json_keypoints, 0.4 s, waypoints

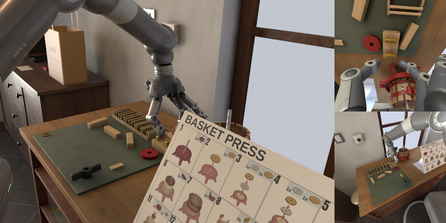R 595 341 899, 9 -19 -98, 92 40 1, 48, tips 0 -37 176, 30 123 159, 0 34 178, -30 125 157. Base. Camera 345 -508 1316, 25 89 -38, 97 -26 3
{"arm": {"points": [584.6, 364.1, 1016.1, 564.3, 327.7, 898.6, 626.6, 354.6, 899.1], "thumb": [0.0, -36.8, 175.8], "index": [30.3, 122.8, 158.8], "middle": [0.0, 34.3, 178.0], "ring": [-30.3, 124.7, 156.7]}, "base": [0.0, 0.0, 0.000]}

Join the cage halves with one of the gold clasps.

{"arm": {"points": [585.9, 364.6, 977.1, 565.5, 327.1, 859.8, 628.2, 354.1, 860.2], "thumb": [0.0, -36.9, 175.4], "index": [30.3, 124.1, 157.8], "middle": [0.0, 34.0, 177.7], "ring": [-30.3, 124.8, 156.6]}}
